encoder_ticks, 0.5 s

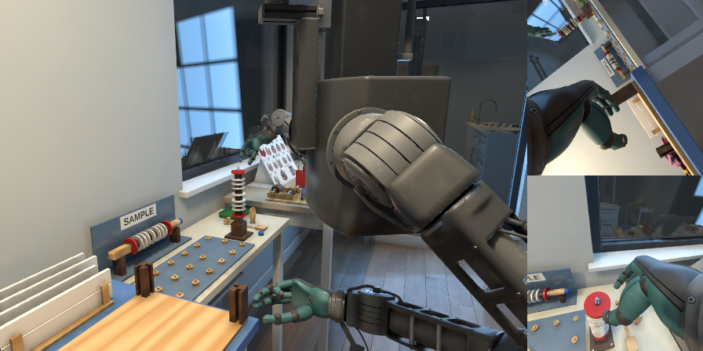R joints -33 30 90 113 66 -90 22, 178 -712 307, 42 24 -88, 50 -87 0, 31, tips 15 15 124, 15 78 125, 7 43 74, -10 40 66. L joints -44 35 -57 125 -126 -45 21, 188 42 129, 97 23 -2, -23 97 -1, 45, tips 15 -17 124, 24 -77 126, 7 -77 125, -10 -40 66. Torso joints 371. Base. Camera 262 689 557, -11 -97 -22, -99 11 0
1672,2385,3077,3329,2801,1025,2300,31,15,15,124,15,78,125,7,43,74,-10,40,66,1549,2443,1396,3471,617,1536,2286,45,15,-17,124,24,-77,126,7,-77,125,-10,-40,66,371,0,0,2048

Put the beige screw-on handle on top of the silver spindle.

1666,2394,3100,3313,2813,1013,2286,31,15,16,124,15,79,125,7,43,74,-10,40,66,1548,2443,1396,3473,617,1537,2285,45,15,-17,124,24,-77,126,7,-77,125,-10,-40,66,371,0,0,2048
